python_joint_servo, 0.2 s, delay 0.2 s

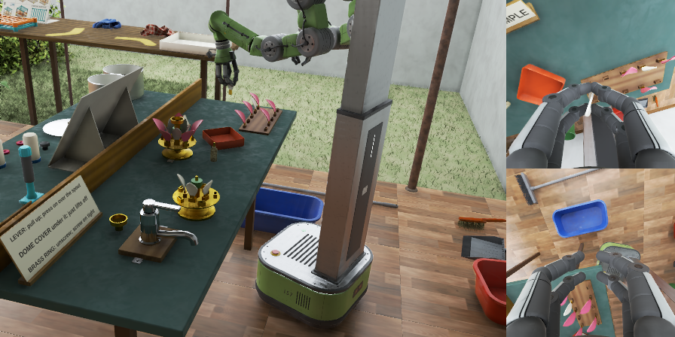R joints 29 -31 83 59 123 144 -97, 400 -376 209, -1 0 -100, -98 -19 1, 16, tips 18 -16 146, 18 16 146, -18 17 147, -18 -16 146. L joints -5 -20 80 45 122 154 -146, 445 139 195, -18 -10 -98, 4 -99 10, 0, tips 19 5 146, 18 -4 146, -18 -7 146, -18 6 146. Torso joints 821. Base. Camera -817 1777 796, 50 -75 -43, -81 -58 6
right.servo_j([0.508, -0.543, 1.448, 1.028, 2.145, 2.511, -1.698])
right.gripper.move(0.016)
right.move_thumb(0.018, -0.016, 0.146)
right.move_index(0.018, 0.016, 0.146)
right.move_middle(-0.018, 0.017, 0.147)
right.move_ring(-0.018, -0.016, 0.146)
left.servo_j([-0.079, -0.350, 1.398, 0.785, 2.136, 2.684, -2.553])
left.gripper.move(0.000)
left.move_thumb(0.019, 0.005, 0.146)
left.move_index(0.018, -0.004, 0.146)
left.move_middle(-0.018, -0.007, 0.146)
left.move_ring(-0.018, 0.006, 0.146)
torso.move(0.821)
base.move(0.000, 0.000, 0.000)

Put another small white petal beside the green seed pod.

left.servo_j([0.097, -0.404, 1.421, 0.843, 2.065, 2.686, -2.437])
left.move_thumb(0.018, -0.014, 0.135)
left.move_index(0.018, 0.023, 0.129)
left.move_middle(-0.018, 0.020, 0.129)
left.move_ring(-0.018, -0.020, 0.129)
